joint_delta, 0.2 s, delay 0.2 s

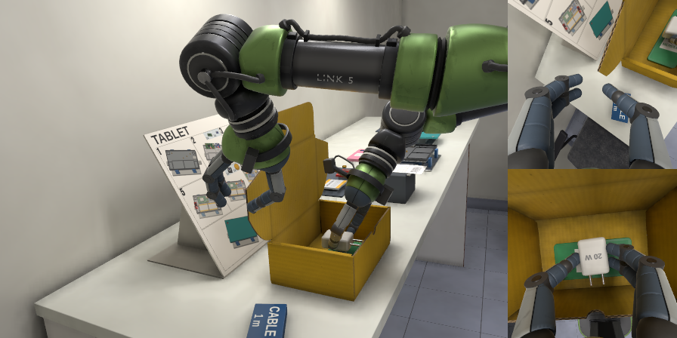R joints -27 6 73 37 -45 89, 542 31 855, 43 0 -90, 0 -100 0, 35, tips 0 -25 145, 12 27 146, -12 29 146. L joints 12 18 80 27 -112 4, 624 231 987, 50 -30 -81, -85 -36 -39, 29, tips 0 24 146, 12 -22 147, -12 -23 146. Torso joints 786. Base. Camera 276 757 1200, 50 -83 -26, -86 -50 -8

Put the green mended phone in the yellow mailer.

R503516440531533457485t500510497i500488497m500496499 L500500500500500500501t500501500i500500500m500500500 B500500500
